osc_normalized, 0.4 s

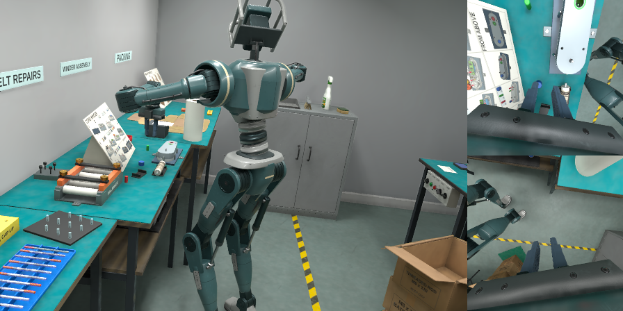R 339 -299 245, 0 0 -100, 87 -50 0, 22. L 402 223 144, 0 0 -100, -88 -48 0, 27. Base. Camera -1048 1338 644, 61 -73 -30, -74 -67 12

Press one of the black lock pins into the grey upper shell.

[0.000, 0.000, 0.000, 0.000, 0.000, 0.000, 0.60, -0.019, 0.085, 0.001, 0.002, 0.002, -0.030, 0.50, 0.000, 0.000, 0.000]
